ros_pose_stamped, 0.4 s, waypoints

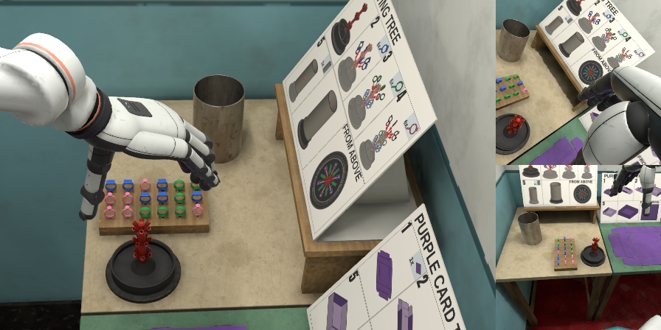R 510 -171 318, 0 0 -100, 100 0 0, 136, tips 21 -15 175, 30 148 177, 6 149 178, -18 150 173, -40 147 146. Base. Camera 134 -906 1157, 44 57 -69, 83 -56 6
pose: {position: {x: 0.5102, y: -0.1709, z: 0.3184}, orientation: {x: -0.707, y: -0.707, z: 0.001, w: 0.001}}
gripper: {position: 0.1363}
thumb: {thumb_x: 0.0212, thumb_y: -0.0155, thumb_z: 0.1753}
index: {index_x: 0.0299, index_y: 0.1485, index_z: 0.1770}
middle: {middle_x: 0.0056, middle_y: 0.1492, middle_z: 0.1779}
ring: {ring_x: -0.0178, ring_y: 0.1497, ring_z: 0.1727}
little: {little_x: -0.0399, little_y: 0.1470, little_z: 0.1459}
base: {forward: 0.0000, left: 0.0000, turn_left: 0.000}

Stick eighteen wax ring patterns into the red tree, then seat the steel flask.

pose: {position: {x: 0.5108, y: -0.1709, z: 0.3109}, orientation: {x: -0.707, y: -0.707, z: 0.000, w: 0.000}}
thumb: {thumb_x: 0.0212, thumb_y: -0.0154, thumb_z: 0.1753}
base: {forward: -0.0002, left: -0.0001, turn_left: 0.000}
